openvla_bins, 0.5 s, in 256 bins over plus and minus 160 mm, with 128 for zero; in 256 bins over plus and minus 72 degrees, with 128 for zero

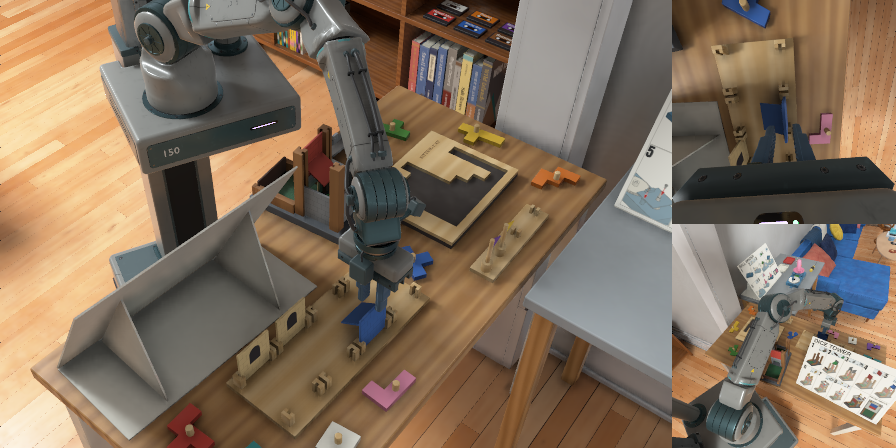R 59 119 1249, -1 72 70, 77 45 -45, 24. Base. Camera 1079, 1 -71 -71

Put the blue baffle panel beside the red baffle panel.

130 139 140 128 129 129 56 128 128 128
